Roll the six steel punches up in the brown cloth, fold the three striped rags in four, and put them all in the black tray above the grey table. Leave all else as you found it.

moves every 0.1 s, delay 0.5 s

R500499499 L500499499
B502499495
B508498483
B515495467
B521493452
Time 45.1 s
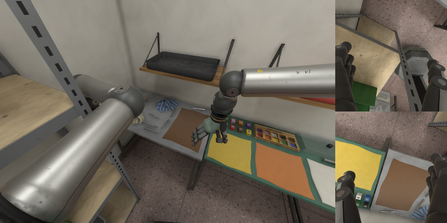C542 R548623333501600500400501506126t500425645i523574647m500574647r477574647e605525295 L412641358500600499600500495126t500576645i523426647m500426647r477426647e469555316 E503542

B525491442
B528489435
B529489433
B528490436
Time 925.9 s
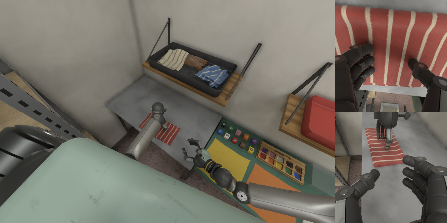C555 R527673308447543573571475566040t500470645i523528647m500528647r477528647e623599237 L483704356499600500585500448059t500539645i523462646m500462647r477463646e453637273 E523554

L502501497t500490500i500510500m500510500r500510500
L502501497t500488500i500512500m500512500r500512500
L502501497t500488500i500512500m500512500r500512500
L502501497t500498500i500501500m500501500r500501500
L502501497t500493499i500503500m500503500r500503500
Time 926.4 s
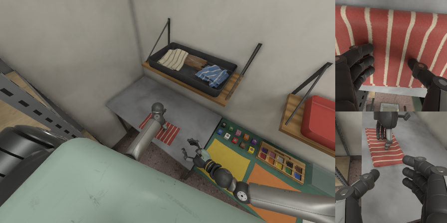C555 R527673309447543573571475566040t500470645i523528647m500528647r477528647e623599237 L483704356499600500585501448057t500538645i523463646m500463646r477463646e453637273 E523554

L502501497t500489497i500505499m500506499r500505499
L502501497t500487496i500508498r500508498
L502501498t500489497i500507499m500507499
L502500498500500500500t500492498i500506499m500506499r500506499
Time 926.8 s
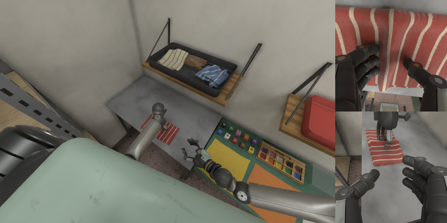C555 R527673309447543573571475566040t500470645i523528647m500528647r477528647e623599237 L484704355499600500585501448034t500527645i523475646m500476646r477476646e453637273 E523554

L502500497
L502500497t500497500i500503500m500504500r500504500
L502500498t500500501m500502500r500502500
Lt500502502i500500501m500500501r500500501
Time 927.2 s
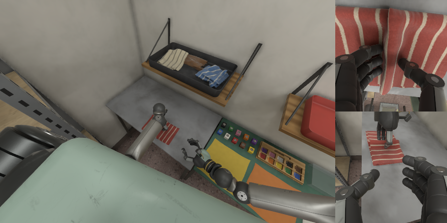C555 R527673309447543573571475566040t500470645i523528647m500528647r477528647e623599237 L485704354499600500585501448020t500517642i523480645m500480646r477480645e453637272 E523554

Lt500504502
Lt500504502i500499501
Lr500499501
Lt500503502i500499501m500499501
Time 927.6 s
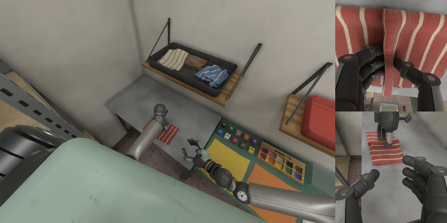C555 R527673308447543573571475566040t500470645i523528647m500528647r477528647e623599237 L486704354499600500585501448009t500512641i523485645m500485645r477485645e453637272 E523554

hold
Lt500502501
hold
Lt500499500i500501500m500501500r500501500
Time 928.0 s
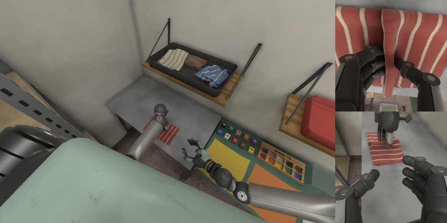C555 R527673309447543573571475566040t500470645i523528647m500528647r477528647e623599237 L487704354499600500585501448014t500516644i523484646m500485646r477485646e453637272 E523554

L500501499500500501500t500496499i500502500m500502500r500503500
Lt500493497i500504499m500504499r500504499
Lt500493497m500504499r500504499
L500501499501500500500t500494498i500503499m500504499r500503499
Li500502500
L500500498i500502500r500502500
L500500498500500501500t500498500m500502500
Li500502500r500502500
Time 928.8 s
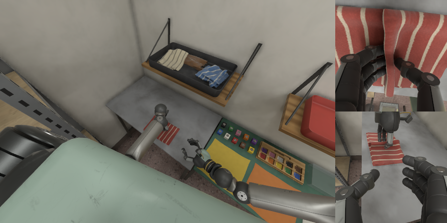C555 R527673309447543573571475566040t500470645i523528647m500528647r477528647e623599237 L487704354498600500585502448008t500513643i523487645m500487646r477487646e453637273 E523554

L500500499t500497500m500503500
Lt500497499i500502500
L500501499r500502500
Lt500496499i500503500m500504499
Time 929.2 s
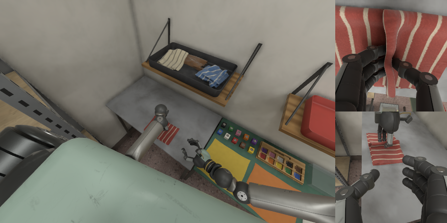C555 R527673309447543573571475566040t500470645i523528647m500528647r477528647e623599237 L487704353498600501585502448003t500509642i523489645m500489645r477490645e452637272 E523554

hold
R499500500 L500501499500500501500r500502499
Lr500503499
L499501499500500500500m500505499
Lt500496498
R499499499
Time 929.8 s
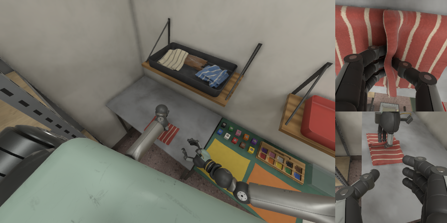C555 R527673309447543573571475566040t500470645i523528647m500528647r477528647e623599237 L488704353497600501585503448002t500509642i523490645m500489646r477491646e452637273 E523554

Lt500495498i500503499
hold
hold
L499499499
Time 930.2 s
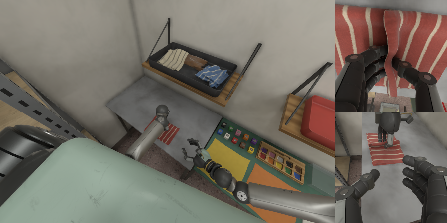C555 R527673309447543573571475566040t500470645i523528647m500528647r477528647e623599237 L488704353496600502585504448002t500509643i523491646m500489646r477491645e452637273 E523554

L499497499
L499496500
L499495500
L499494500
L500493499
L500492499
L499491499
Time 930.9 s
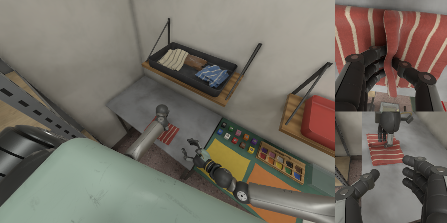C555 R527673308447543573571475566040t500470645i523528647m500528647r477528647e623599237 L487703353496600502585504448002t500509643i523492645m500489646r477492645e451637273 E523554

L499491499
L499490500
L499489500
L500488499
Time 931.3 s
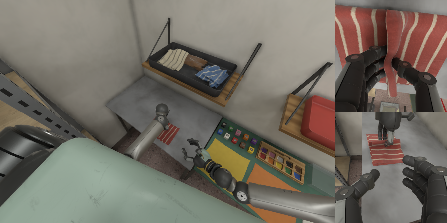C555 R527673308447543573571475566040t500470645i523528647m500528647r477528647e623599237 L488700353496600502585504448002t500509643i523492645m500489646r477492645e450637273 E523554

L500487499
L499490500
L499495500
hold
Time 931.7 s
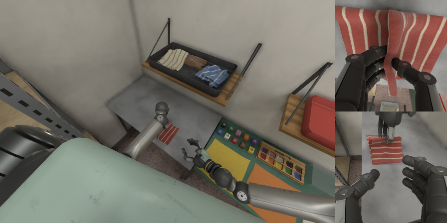C555 R527673308447543573571475566040t500470645i523528647m500528647r477528647e623599237 L487696353496600502585504448002t500509643i523492645m500489646r477492645e448637274 E523554

hold
L499494499
L499488499
L500485500
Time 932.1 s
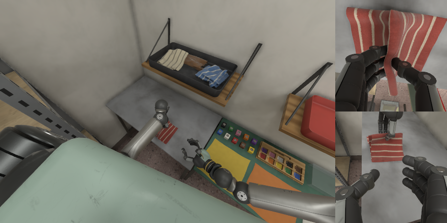C555 R527673308447543573571475566040t500470645i523528647m500528647r477528647e623599237 L488693353497600502585504448002t500509643i523492645m500489646r477492645e447637275 E523554

L500486500
L499487500
L499487499
L500491499
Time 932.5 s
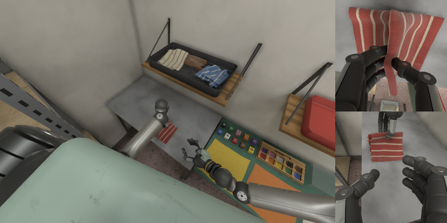C555 R527673308447543573571475566040t500470645i523528647m500528647r477528647e623599237 L487690353496600502585504448002t500509643i523492645m500489646r477492645e446637275 E523554

hold
hold
hold
hold
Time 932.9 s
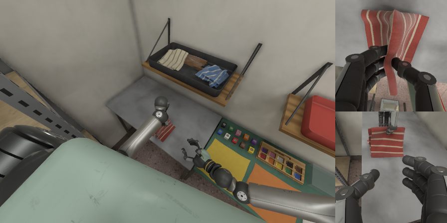C555 R527673308447543573571475566040t500470645i523528647m500528647r477528647e623599237 L487684353497600502585504448002t500509643i523492645m500489646r477492645e444636277 E523554

hold
R499495499e500496501 L499496499e501497500
R499488499e500488501 L499488499e501489500
R500481499e500481501 L499480499e501481500
R500476499e501477500 L499475499e500478502
R499473499e502476500 L499474499e500479503
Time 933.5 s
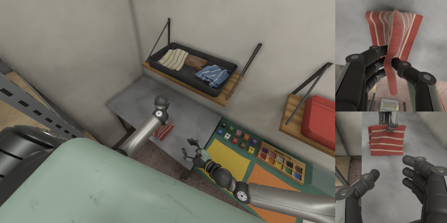C555 R527673308447543573571475566040t500470645i523528647m500528647r477528647e623599237 L488684353497600501585504448002t500509643i523492645m500489646r477492645e444636278 E523554

R499476500e501478500 L499476500e500479502
R499480500e500480501 L499479500e501479501
R499480499e500480501 L500479499e501479501
R499480499e500480501 L500480499e501480500
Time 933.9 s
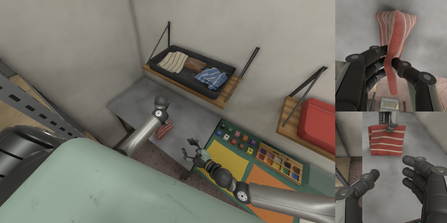C555 R527672308447543573571475566040t500470645i523528647m500528647r477528647e624598237 L488683353497600501585504448002t500509643i523492645m500489646r477492645e443636278 E523554

R500485499e498482501 L499485499e503481499
R499492499e498489501 L499493499e503487498
R499498499
hold
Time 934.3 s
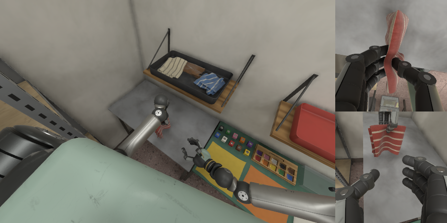C555 R527671308447543573571475566040t500470645i523528647m500528647r477528647e624598237 L488682353497600501585504448002t500509643i523492645m500489646r477492645e443636278 E523554

hold
hold
hold
hold
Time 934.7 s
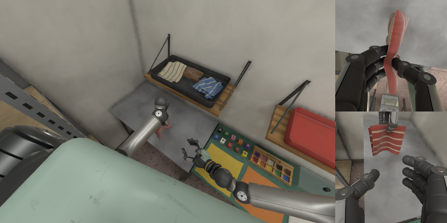C555 R527673308447543573571476566040t500470645i523528647m500528647r477528647e623599237 L487684353496600501585504448002t500509643i523492645m500489646r477492645e444637277 E523554

hold
hold
hold
hold
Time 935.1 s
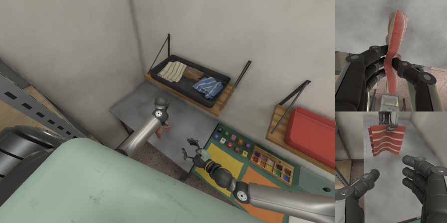C555 R527673308447543573571475566040t500470645i523528647m500528647r477528647e623599237 L487684353497600501585504448002t500509643i523492645m500489646r477492645e444636277 E523554

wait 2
L500495499501494498500
L500490499502489496500
L500489499502487495500
L500489499502487495500
L500490498501487496500
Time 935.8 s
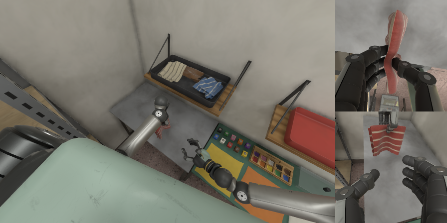C555 R527673309447543573571475566040t500470645i523528647m500528647r477528647e623599237 L487684353497600501585504448002t500509643i523492645m500489646r477492645e444636277 E523554

L500490498501487496500
L500490499502488496500
L500490499502488496500
L500489499501487496500
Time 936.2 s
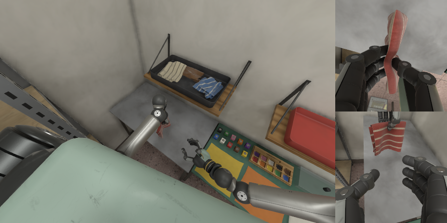C555 R527673309447543573571475566040t500470645i523528647m500528647r477528647e623599237 L488680353503600504593499464002t500509643i523492645m500489646r477492645e444637275 E523554

L500489499501487495500
L500489500502488495500
L501489499502488495500
L501485499502488495500
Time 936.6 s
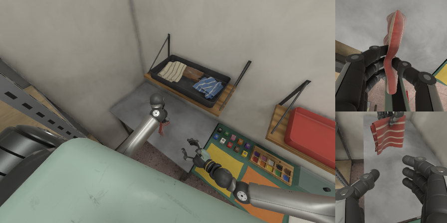C555 R527673309447543573571475566040t500470645i523528647m500528647r477528647e623599237 L488676353508599508598493483002t500509643i523492645m500489646r477492645e443637274 E523554

L502483499502488494500
L502481500502488494500
L502481500502488494500
L502480501503488493500
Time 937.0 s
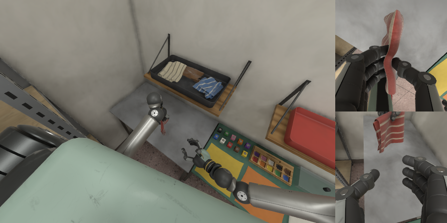C555 R527673309447543573571475566040t500470645i523528647m500528647r477528647e623599237 L489671353514598512599486502002t500508643i523492645m500489646r477492645e442637273 E523554

L502481501503489493500
L503481500502489494500
L503481500502488494500
L502481501503488493500
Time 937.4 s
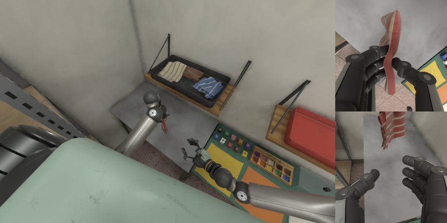C555 R527673309447543573571475566040t500470645i523528647m500528647r477528647e623599237 L490663353520596518595477520002t500508643i523492645m500489646r477492645e441637273 E523554

L502481500503489493500
L503481500502489493500
L503480501502488493500
L503476502503489493500
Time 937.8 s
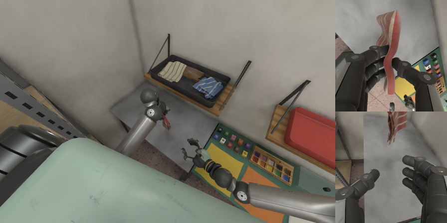C555 R527673309447543573571475566040t500470645i523528647m500528647r477528647e623599237 L491655354525593526587467535002t500508643i523492645m500489646r477492645e440637273 E523554

L503472502503491492500
L504467502503492490500
L505463503504492490500
L505462504504492490500
